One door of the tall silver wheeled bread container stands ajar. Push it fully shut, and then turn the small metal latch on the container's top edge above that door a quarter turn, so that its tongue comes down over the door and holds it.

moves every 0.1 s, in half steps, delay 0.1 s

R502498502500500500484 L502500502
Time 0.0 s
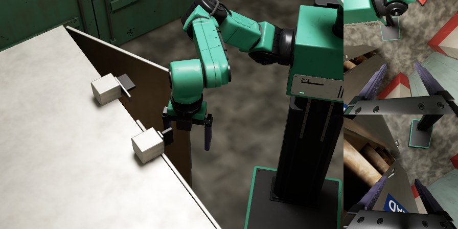C551 R497764439500600500597500477080e509726509 L637738448500600500597500477080e681713494

R510490500498498502500
R522478499499496506468 L501498504
R539462502499494513500
R555450509497492517484
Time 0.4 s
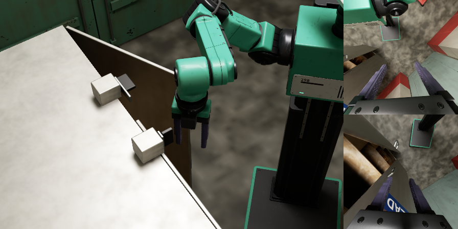C551 R499761438497600500598503479048e510725509 L637738448500600500597500477080e681713494

R563442528497488523500 L505500503
R560440553495486526500
R548444574496484528500
R531450590496484529500
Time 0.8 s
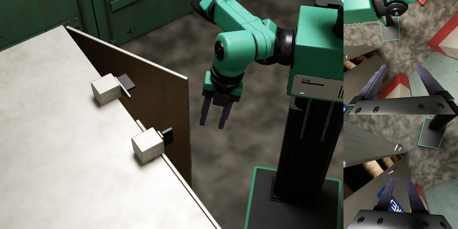C551 R513748448477597494597522489032e515718519 L637738448500600500597500477080e681713494

R508460598496484529500
R486468599496484529500
R464478589496484531500e484526581
R446486575498484531500e488532578
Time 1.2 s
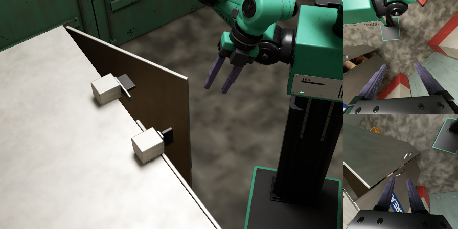C551 R511741467456589486590544499032e512721537 L637738448500600500597500477080e681713494

R437494550498484531500e490534568
R432498527498484531500e491534555
R437500501496484531500e491530535
R448502478496484531500
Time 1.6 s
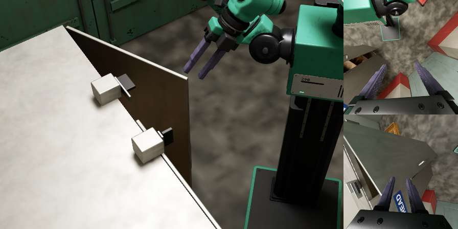C551 R497740474440577477577563507032e510729549 L637738448500600500597500477080e680713494

R460504464496484529500
R465504458496486529500
R465504458496486528500
R465504458495486526500
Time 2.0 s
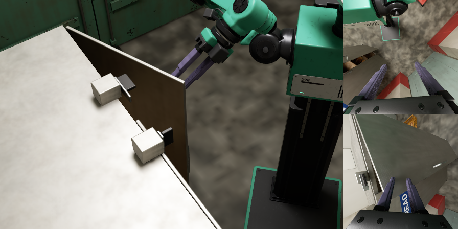C551 R490741466429564469563576512032e507732548 L637738448500600500597500477080e680713494

R463502461495486526500
R462502463497488523500
R460500465496488521500
R460500465496488521500
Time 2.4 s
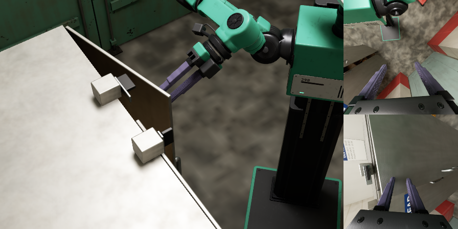C551 R480742456422549460547587516032e502737546 L637738448500600500597500477080e680713494

R460500465496488521500
R458500468496490519500
R460500474495492517500
R465500479497492515500
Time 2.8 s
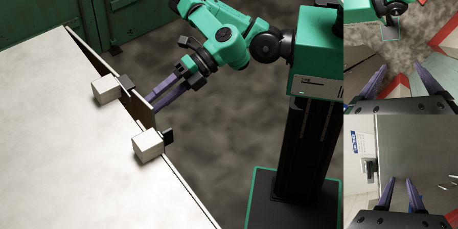C551 R471742449420537453533593517032e499743545 L637738448500600500597500477080e680713494

R474498483498494511500
R479498488498496509500
R489498494
R498498498498498502500
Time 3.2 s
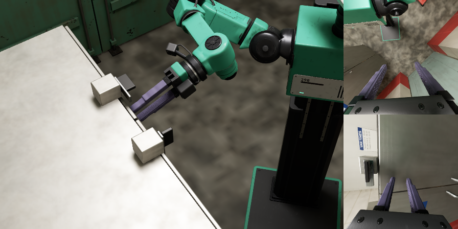C551 R466743446419532450527595517032e498745545 L637738448500600500597500477080e680713494

hold
hold
hold
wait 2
R503496505
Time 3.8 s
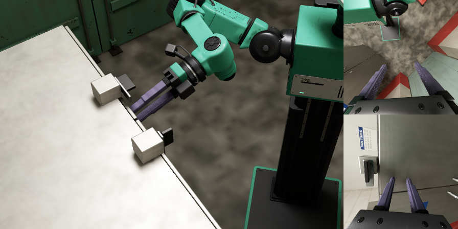C551 R466743446419531450526595517032e498745545 L637738448500600500597500477080e680713494

hold
hold
hold
R513480522497500505500
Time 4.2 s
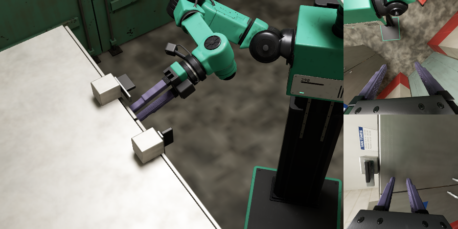C551 R466742446419531450526595517032e498745545 L637738448500600500597500477080e680713494

R523460540494500511500
R525440552489502517500
R524428554486502521500e524494546
R507426542485500526500
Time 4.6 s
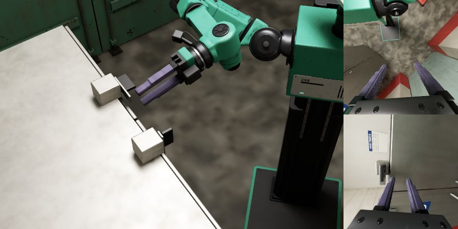C551 R471731455416518448515598509032e502745554 L637738448500600500597500477080e681713494

R488434521485500526497
R469460498488500519500
R457484482493500514490
R461494480495500507500
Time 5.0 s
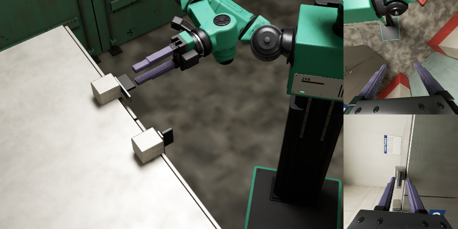C551 R467722457415502447502600501022e503745557 L637738448500600500597500477080e681713494

R470498484
R486498493
hold
hold
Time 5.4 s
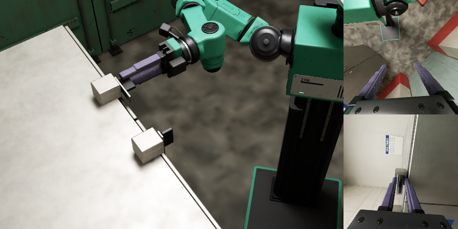C551 R461722454415500447500600500022e502746554 L637738448500600500597500477080e681713494

R505496503500500500478
R502498502
hold
hold
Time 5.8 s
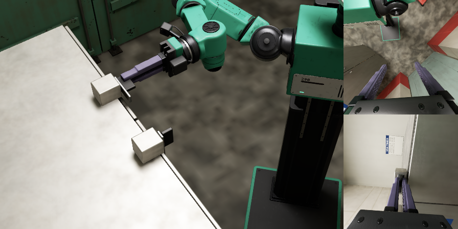C551 R461722454415500447500600500008e502746554 L637738448500600500597500477080e681713494

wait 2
R500496502526500519500
R500496502557500537500
R500498502578500549500
R500498502589500555500
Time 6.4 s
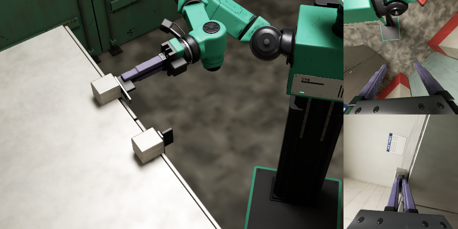C551 R461722454415500447483595527008e506740557 L637738448500600500597500477080e681713494

R500498502594500558500e537458511
R500498502594500558500e517480505
R500500502589500555500e504496501
R500500502580500549500e502498500
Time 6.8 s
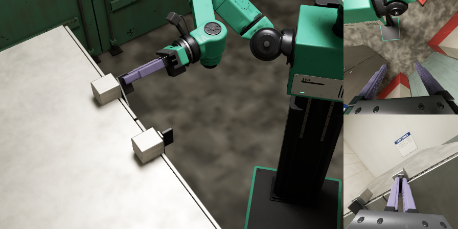C551 R461722454415500447452543577008e511734558 L637738448500600500597500477080e681713494

R500500502559500537500e500502498
R500500502536500523500
R499500504517500511500
hold
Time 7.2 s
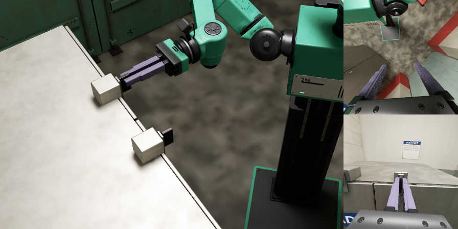C551 R462722454415500447447500585008e512734558 L637738448500600500597500477080e680713494

hold
hold
R499500504502500502520
hold
hold
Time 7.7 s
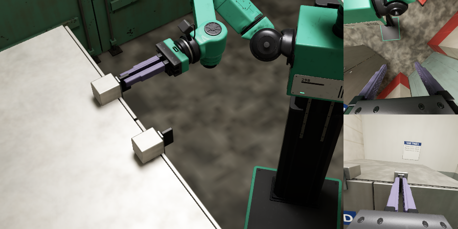C551 R462722454415500447447499585008e512734559 L637738448500600500597500477080e680713494

hold
R505498505500500500520
R521498514e493514508
R540494524500500500520e493522516
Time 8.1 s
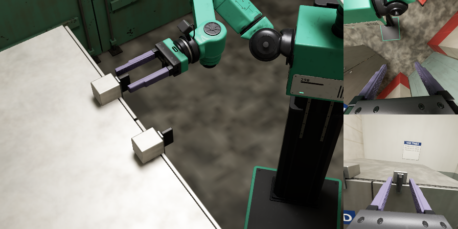C551 R463722455415500447447499585048e512735559 L637738448500600500597500477080e680713494

R556480535e495526517
R566464541500500500512e499522515
R561452538e506506511
R547452529e511492506
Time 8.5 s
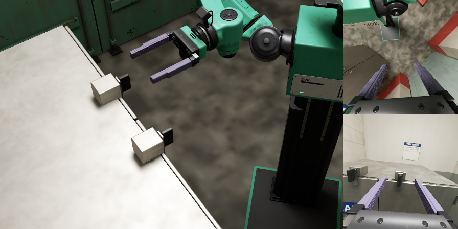C551 R475716462415500447447499585080e512739563 L637738448500600500597500477080e680713494

R526468517
R509488506
hold
hold
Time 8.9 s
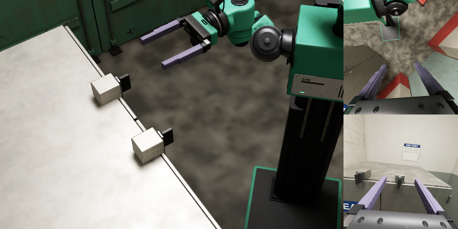C551 R478712464415500447447499585080e513738563 L637738448500600500597500477080e680713494

hold
hold
hold
hold
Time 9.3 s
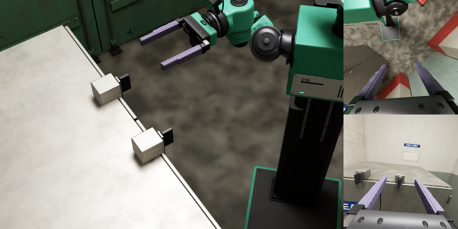C551 R478712464415500447447499585080e513738563 L637738448500600500597500477080e680713494

hold
hold
hold
hold
